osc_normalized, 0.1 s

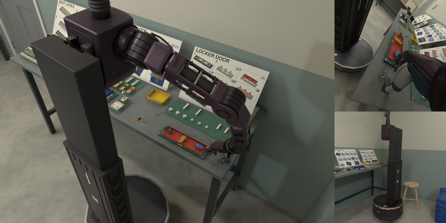R 256 -380 835, 0 1 -100, 8 100 1, 22, tips 13 16 90, 14 64 91, 5 37 62, -8 34 55, -18 32 50. Base. Camera -435 -694 1803, 55 48 -68, 65 -76 0

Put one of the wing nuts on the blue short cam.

[-0.002, -0.002, -0.014, 0.000, 0.000, 0.000, 0.47, 0.000, 0.000, 0.000, 0.000, 0.000, 0.000, 0.000, 0.000, 0.000, 0.000, 0.000, 0.000, 0.000, 0.000, 0.000, 0.000, 0.000, 0.000]
